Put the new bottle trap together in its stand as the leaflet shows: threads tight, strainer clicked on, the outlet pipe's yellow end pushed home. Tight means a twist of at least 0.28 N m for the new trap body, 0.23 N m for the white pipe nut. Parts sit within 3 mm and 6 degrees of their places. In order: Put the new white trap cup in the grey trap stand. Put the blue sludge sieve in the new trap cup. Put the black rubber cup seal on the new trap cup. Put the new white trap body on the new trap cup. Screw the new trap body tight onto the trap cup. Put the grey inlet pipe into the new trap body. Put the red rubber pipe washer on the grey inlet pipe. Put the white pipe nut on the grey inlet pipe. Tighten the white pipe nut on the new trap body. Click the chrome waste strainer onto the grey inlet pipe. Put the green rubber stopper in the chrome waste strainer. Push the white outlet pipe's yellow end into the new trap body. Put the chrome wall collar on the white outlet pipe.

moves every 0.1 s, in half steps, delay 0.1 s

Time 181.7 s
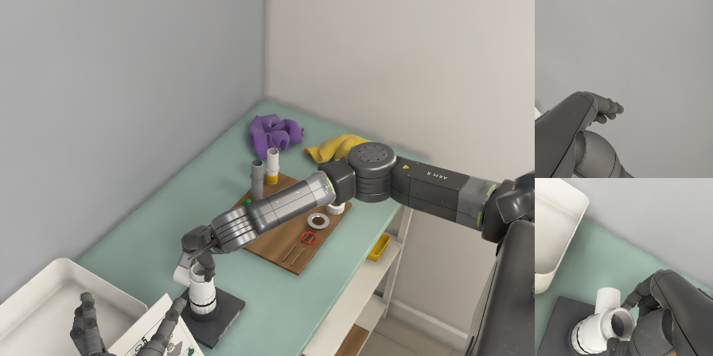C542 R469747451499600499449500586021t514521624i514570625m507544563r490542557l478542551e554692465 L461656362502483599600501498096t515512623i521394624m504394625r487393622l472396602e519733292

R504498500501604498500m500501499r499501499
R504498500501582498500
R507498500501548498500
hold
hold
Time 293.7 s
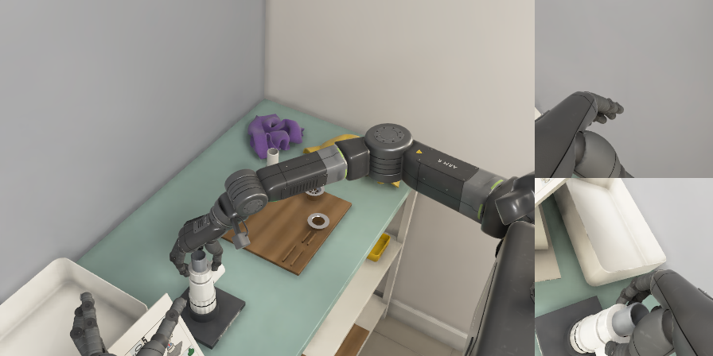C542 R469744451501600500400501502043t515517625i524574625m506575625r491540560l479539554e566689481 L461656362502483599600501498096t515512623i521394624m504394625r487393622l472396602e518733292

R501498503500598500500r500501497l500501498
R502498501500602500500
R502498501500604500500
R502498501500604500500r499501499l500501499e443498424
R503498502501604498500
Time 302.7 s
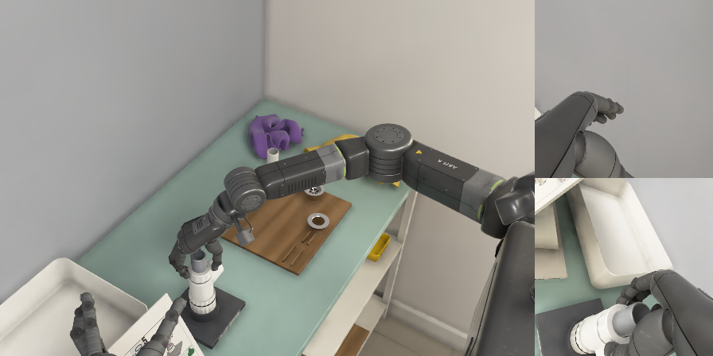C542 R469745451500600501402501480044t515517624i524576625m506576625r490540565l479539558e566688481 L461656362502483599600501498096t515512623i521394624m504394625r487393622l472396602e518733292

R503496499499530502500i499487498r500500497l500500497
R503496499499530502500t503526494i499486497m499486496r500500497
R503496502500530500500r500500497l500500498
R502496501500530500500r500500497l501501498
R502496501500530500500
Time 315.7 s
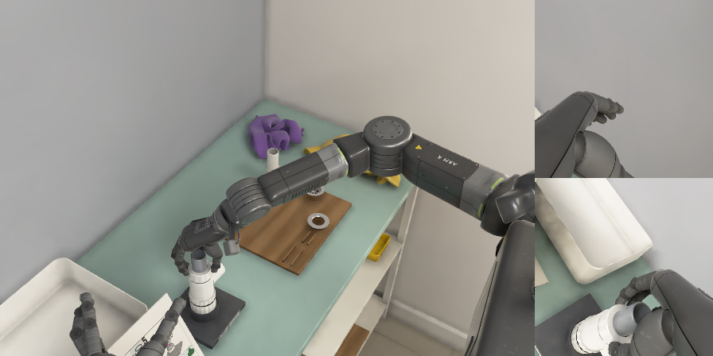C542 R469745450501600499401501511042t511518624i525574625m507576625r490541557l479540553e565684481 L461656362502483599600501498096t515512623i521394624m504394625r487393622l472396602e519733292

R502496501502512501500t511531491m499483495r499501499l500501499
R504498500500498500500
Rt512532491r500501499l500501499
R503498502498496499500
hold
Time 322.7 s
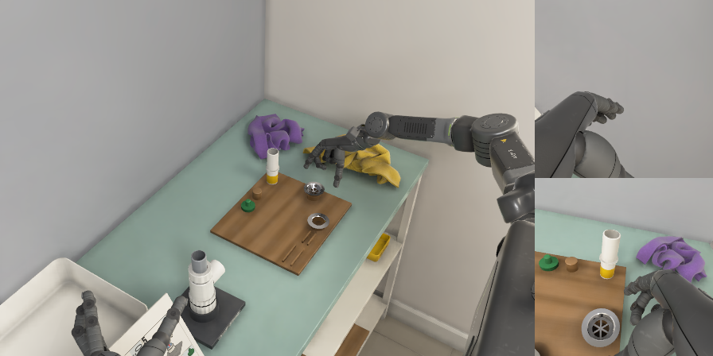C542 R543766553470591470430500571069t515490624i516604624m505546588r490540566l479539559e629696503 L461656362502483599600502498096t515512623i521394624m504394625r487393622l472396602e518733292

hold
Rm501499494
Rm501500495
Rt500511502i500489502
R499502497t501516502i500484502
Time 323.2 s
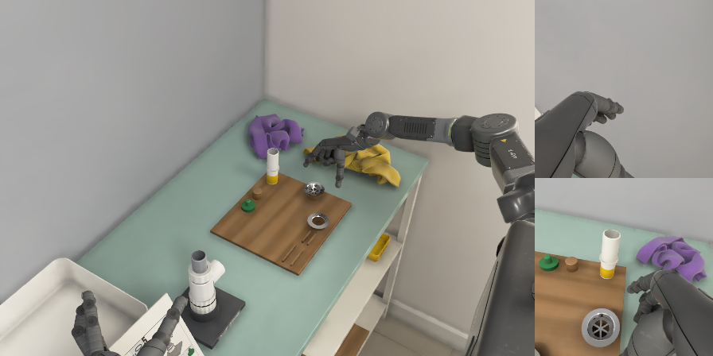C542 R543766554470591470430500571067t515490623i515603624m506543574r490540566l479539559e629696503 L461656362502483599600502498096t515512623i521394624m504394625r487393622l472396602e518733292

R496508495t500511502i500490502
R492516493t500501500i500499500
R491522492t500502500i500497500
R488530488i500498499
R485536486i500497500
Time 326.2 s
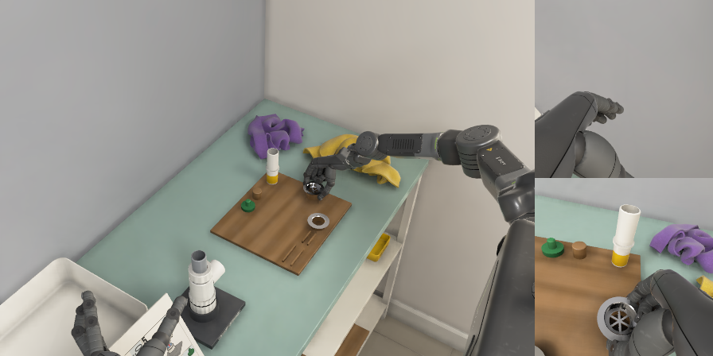C542 R538780550470591470430500571020t515522624i514570624m507543571r490540563l479539557e623703501 L461656362502483599600502498096t515512623i521394624m504394625r487393622l472396602e519733292

Rm500500497
Rm500500497r500500497l500500498
Rm500500497r500500497l500500498
hold
R499490497m500500497r500501498l500501498
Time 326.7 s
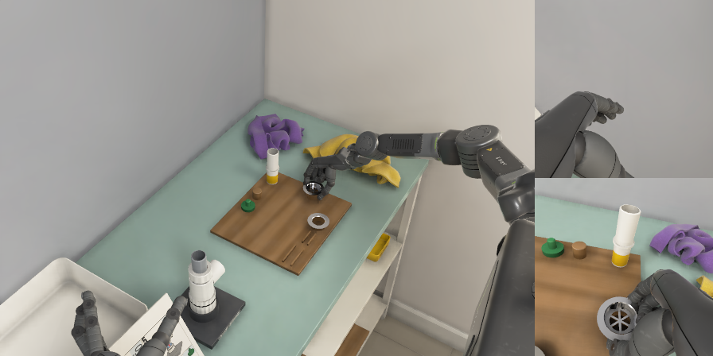C542 R538780550470591470430500571019t515522624i514570624m507544566r491540558l479540553e623703501 L461656362502483599600502498096t515512623i521394624m504394625r487393622l472396602e519733292

R499482497
R497466493t502522494i504478494m500501498r499501499
R494454487t501519495i503480495m500501498r499501499l500501499
R482442472t501517496i503483496
R470438454t500512498i502488498m500501499r500501499l500501499
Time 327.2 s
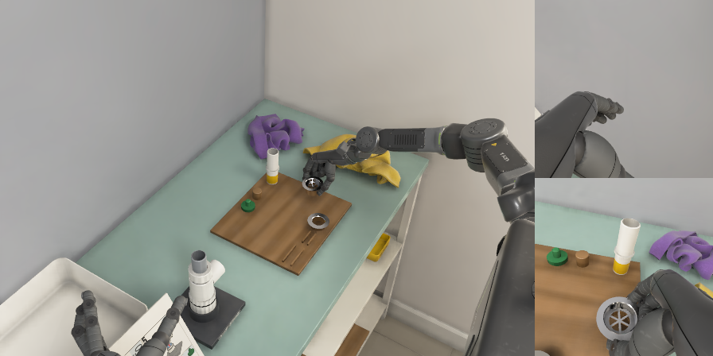C542 R536772547470591470430500571020t515522624i515570625m507545563r490542557l478541551e626697503 L461656362502483599600502498096t515512623i521394624m504394625r487393622l472396602e519733292

R455436435r500502499
R449440422t501515497i502484496
R443442414498500499500t502519496i503481495
R441442413t502522495i503479494e484466504
R439442412t502525493i503476492
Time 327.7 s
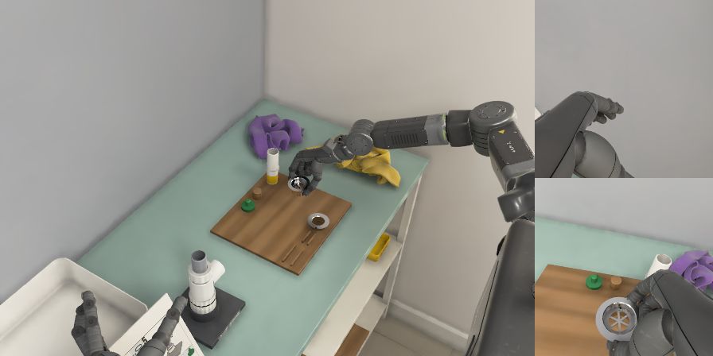C542 R523757529470591470430500571021t515522624i516570625m507545562r490543556l478542551e626687504 L461656362502483599600502498096t515512623i521394624m504394625r487393622l472396602e519733292

R441446413t503528492i503473491
R440450410t503529491i504472490
R439452412
R437452410t503526492i503474491e452488499
R438454409t503527492i501473491e444488496
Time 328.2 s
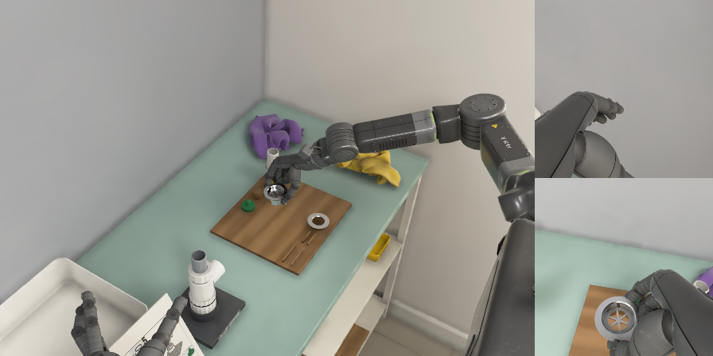C542 R508745507470591470430500571020t514523624i518570625m507546562r490543556l478542551e617684504 L461656362502483599600502498096t515512623i521394624m504394625r487393622l472396602e519733292

R440454410t504524493i501476492e440484494
R438454409t503519495i501480494
R440458410
R438456409
R441460408
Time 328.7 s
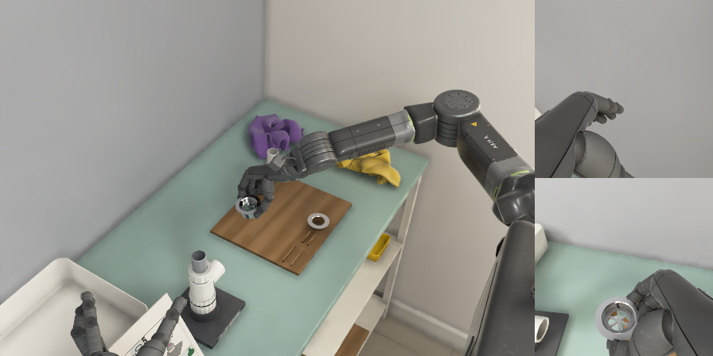C542 R492734484470591470430501571020t515522624i515570625m507546562r490543556l478542551e600681501 L461656362502483599600501498096t515512623i521394624m504394625r487393622l472396602e518733292

R438462406e415484470
R438466406e412484463
R437466408e417482459
R444474412
R448480419502500501500
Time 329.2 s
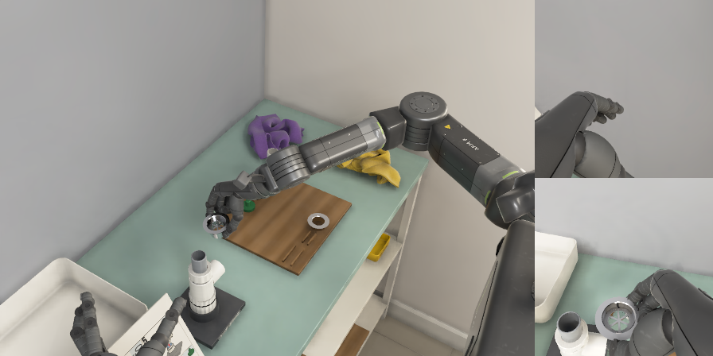C542 R476726461470590470430501571020t515522624i515570625m507546562r490543556l478542551e580677492 L461656362502483599600502498096t515512623i521394624m504394625r487393622l472396602e519733292

R460496438
R472506457
R486512480
R497514493
Rt502517497i503483496
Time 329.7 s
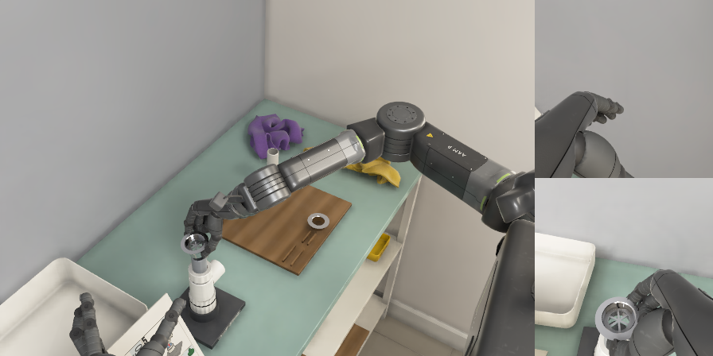C542 R469728451470591470430500571020t515522624i515570625m507546562r490543556l478542551e571679486 L461656362502483599600501498096t515512623i521394624m504394625r487393622l472396602e519733292

R504502500t502518496i503482495
Rt501512498i501488497
hold
hold
Rt501514497i502487497
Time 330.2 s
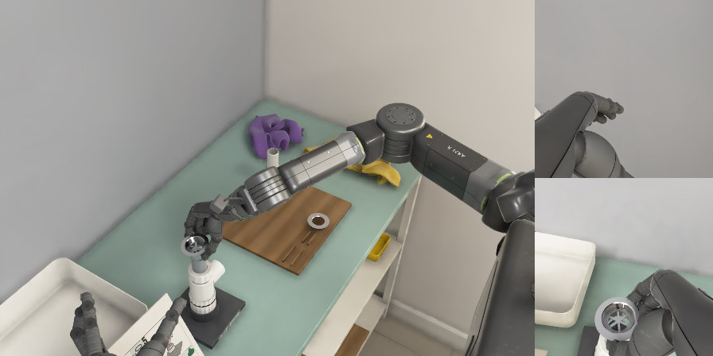C542 R469729451470591470430500571021t515521624i515570625m507546562r490543556l478542551e571679486 L461656362502483599600501498096t515512623i521394624m504394625r487393622l472396602e519733292

Rt502518496i503484496
R505498503t502521495i503481495
R507498504
R505498503
hold
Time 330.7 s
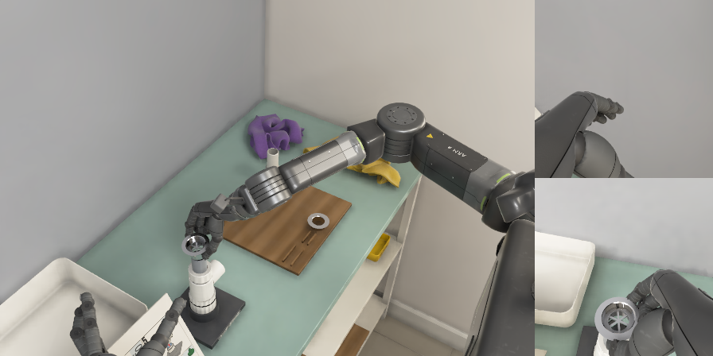C542 R469729451470591470430500571021t515522624i515570625m507546562r490543556l478542551e571679486 L461656362502483599600501498096t515512623i521394624m504394625r487393622l472396602e519733292

hold
R503498502498500503500
R504500500496500507500
R506504501495500509500
R506506501495498509500e511506509
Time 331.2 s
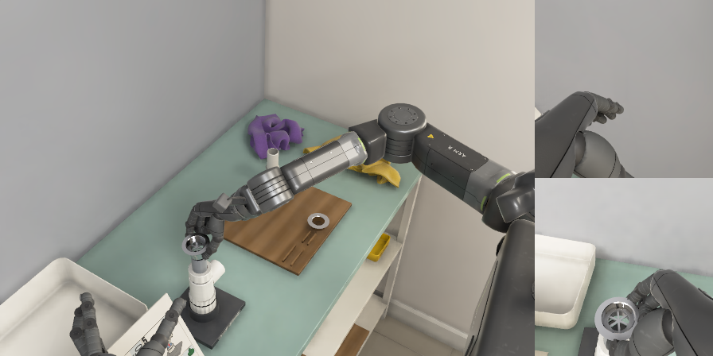C542 R470730451466589468430499571021t515522624i515570625m507546562r490543556l478542551e573681488 L461656362502483599600501498096t515512623i521394624m504394625r487393622l472396602e519733292

R505508503
R503510502498500503500
R503508499
R503506502
hold
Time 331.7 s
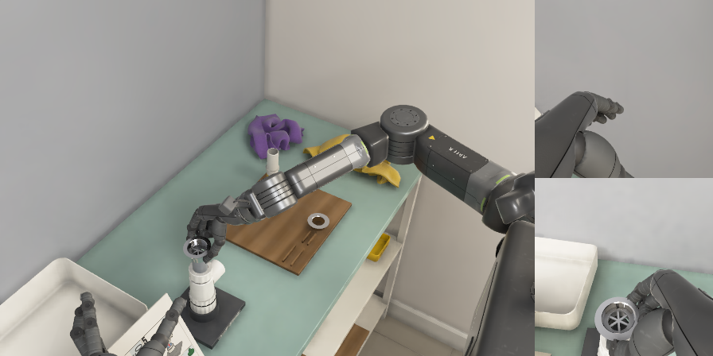C542 R470732452465587467429498571021t515522624i515570625m507546562r490543556l478542551e574682488 L461656362502483599600501498096t515512623i521394624m504394625r487393622l472396602e518733292

hold
R503498499
hold
hold
hold
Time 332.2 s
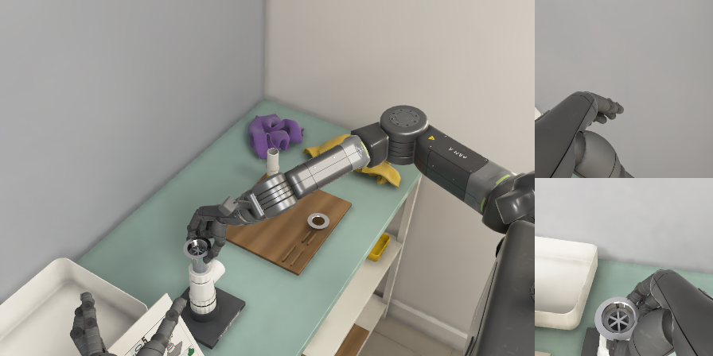C542 R470732452465587467429498571021t515522624i515570625m507546562r490543556l478542551e574682488 L461656362502483599600501498096t515512623i521394624m504394625r487393622l472396602e518733292

R502500501
R502504501
R503510502
R504514500
R504518500
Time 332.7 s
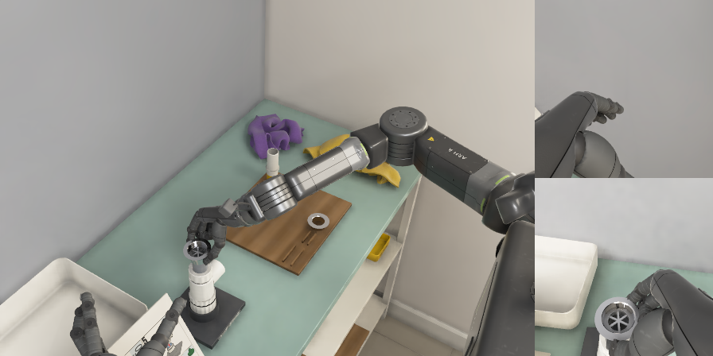C542 R470734452465587467429498571021t516522624i515570625m507546562r490543556l478542551e574684488 L461656362502483599600501498096t515512623i521394624m504394625r487393622l472396602e518733292

R503518499
R502522501t500521495i503479494
R503526502t500524493i503476492
R503530502t501528492i504473491
R503530502t500529491i504473490
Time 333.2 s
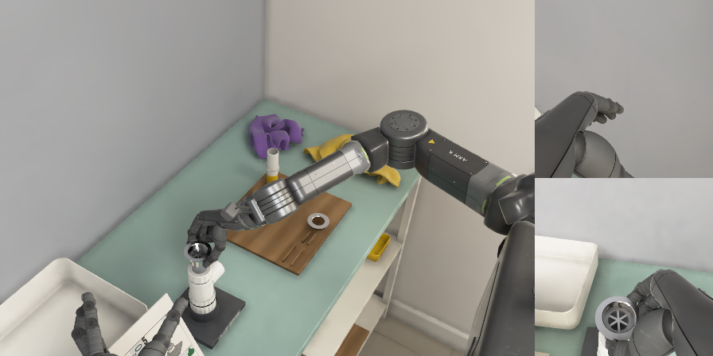C542 R470735452463587467429497571020t517522624i516569625m507546562r490543556l478542551e574685488 L462656361502483599600502498096t515512623i521394624m504394625r487393622l472396602e518733292

R502530501t501529491
hold
hold
R503524499
R503518499
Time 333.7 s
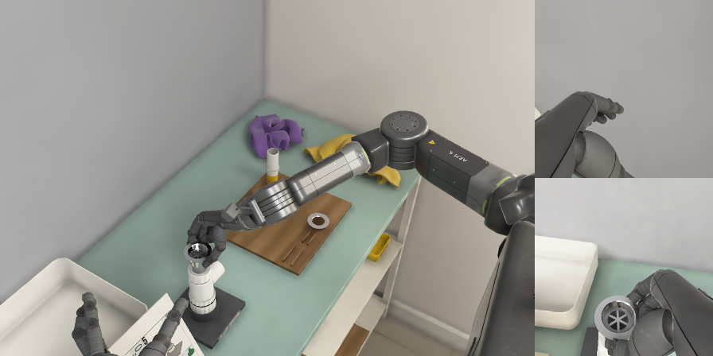C542 R470736452463587467429497571020t517522624i516569624m507546562r490543556l478542551e574686488 L462656361502483599600502498096t515512623i521394624m504394625r487393622l472396602e518733292

R503508499
R503500499
R502494501e497488498
R504492500
R504492500
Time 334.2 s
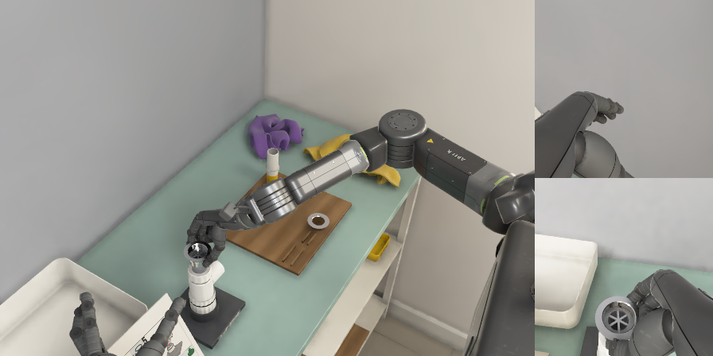C542 R470735452464587467429498571020t516522624i515569624m507546562r490543556l478542551e574684488 L461656362502483599600501498096t515512623i521394624m504394625r487393622l472396602e519733292

hold
hold
hold
hold
Rt502515497i502486497
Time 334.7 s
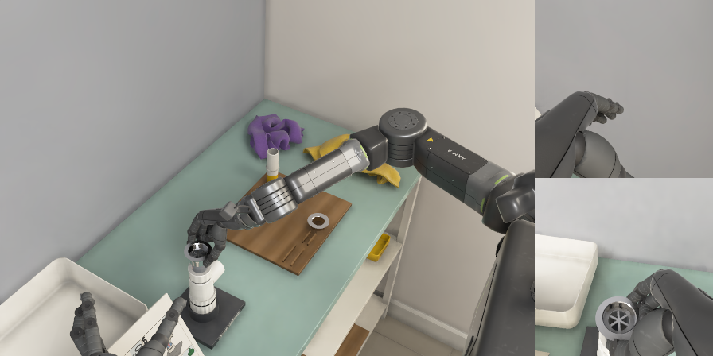C542 R470735452464587467429498571020t515522624i515569624m507546562r490543556l478542551e574684488 L461656362502483599600501498096t515512623i521394624m504394625r487393622l472396602e519733292

Rt499500500i500499500
R503498499t500499500i500501500
Rt500499500i500501500
Rt500499500i500501500
R503498502t500498500i500502500
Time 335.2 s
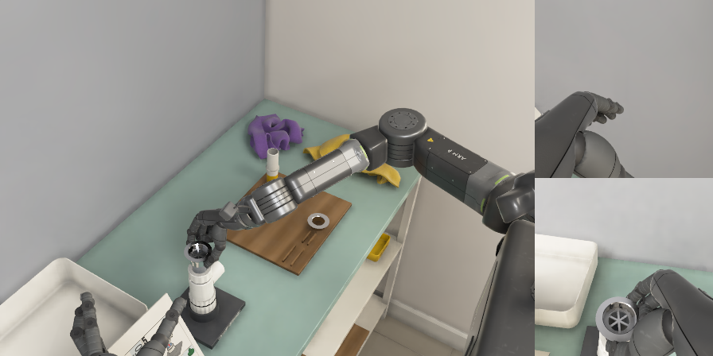C542 R470735451464587467429498571024t515519624i515572625m507546562r490543556l478542551e574684488 L461656362502483599600501498096t515512623i521394624m504394625r487393622l472396602e519733292

Rt500494500i500507500m500499504r500498504l500499503
Ri500507500m500499506
Rt500497500i500504500m500500506r500498507l501498506
Rm500500506r500500504l500499503
R507498504t500499500i500501500m500499505r500500504l500500503
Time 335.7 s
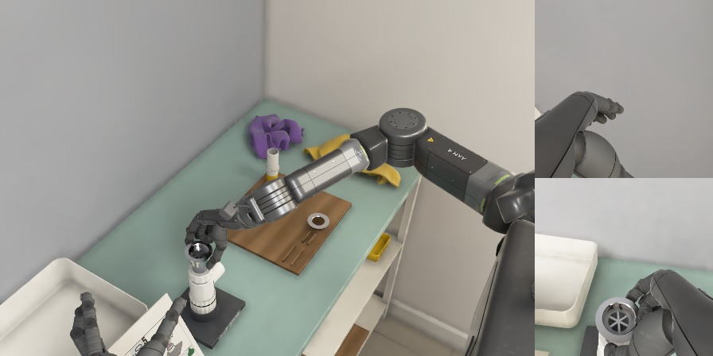C542 R470735452465587467429498571033t515514624i515579625m507545569r490541562l478540556e574684488 L461656362502483599600501498096t515512623i521394624m504394625r487393622l472396602e519733292

R513496510m499499505l500500502
R523498523m499499504r500500502
R534498537498502499500
R540504557498506499500m500500502r500499501l501500501
R544512574500508500500m500501500r500499501e550500530
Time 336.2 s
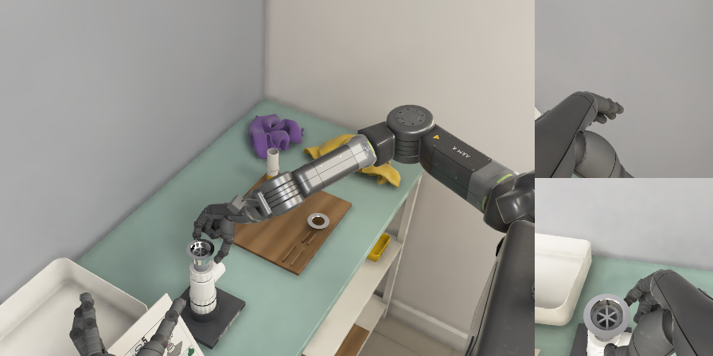C542 R475735459464587467431499572033t515513624i515580625m506543575r490541565l478540558e580684493 L461656362502483599600501498096t515512623i521394624m504394625r487393622l472396602e519733292

R542524589500512500500m500500499e555506529
R536532595499516502500l500499501e551512524
R531536599499520502500e547516519
R532544601500520500500e542520516
R530538600500520500500e537514513
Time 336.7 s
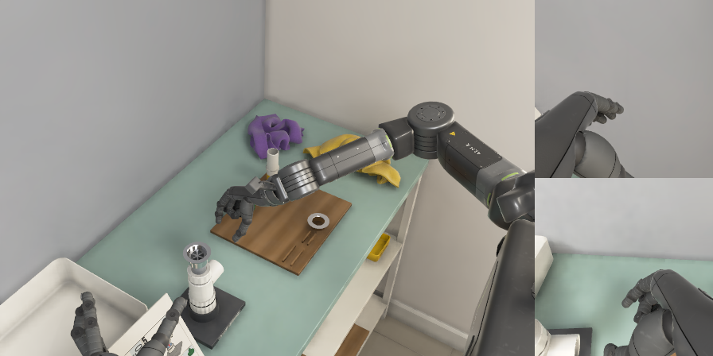C542 R484743483460587472441499581033t515513624i515580625m506543574r490540566l478539560e593687499 L461656362502483599600501498096t515512623i521394624m504394625r487393622l472396602e519733292

R530540600500520500500e532516510
R531538599499520502500e530512509
R530540600498520499500
R530538600500520500500
R530538598500520500500
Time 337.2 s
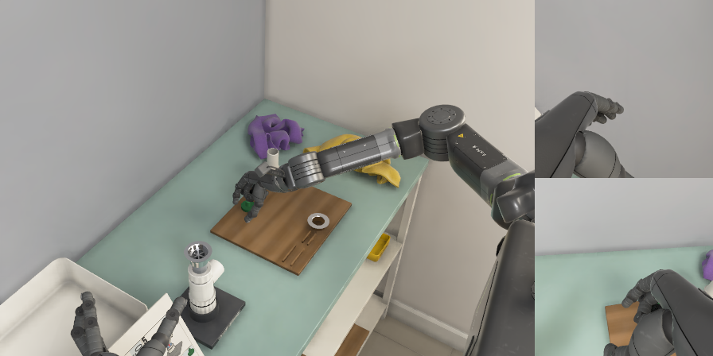C542 R491754508456587478456500590033t515513624i515580625m506543574r490540566l478539560e599690500 L461656362502483599600502498096t515512623i521394624m504394625r487393622l472396602e519733292

R530540600499520502500
R530538598499518502500e505514499
R529536590500518500500e499512497
R525530578502516501500e493512496
R517522557502512501500
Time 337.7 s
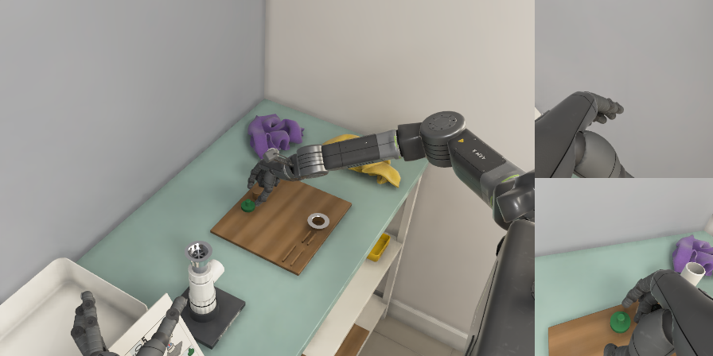C542 R498764532452587485471500596033t515513624i515580625m506543574r490540566l478539560e600695500 L461656362502483599600501498096t515512623i521394624m504394625r487393622l472396602e519733292

R512512538500508500500
R507506519
hold
hold
R501496498
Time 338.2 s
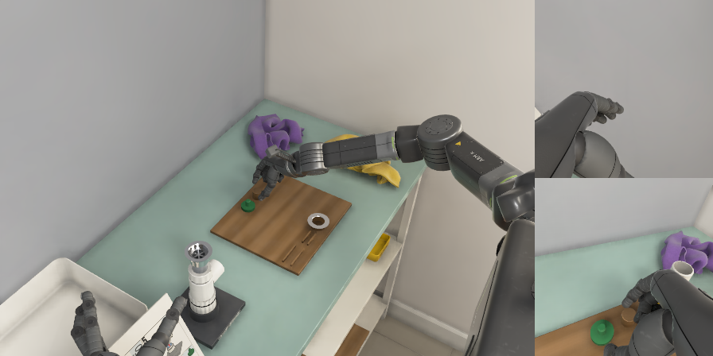C542 R499766538452587486474501597033t515513624i515580625m506543574r490540566l478539560e600696500 L461656362502483599600502498096t515512623i521394624m504394625r487393622l472396602e519733292

hold
hold
hold
R499496497
hold
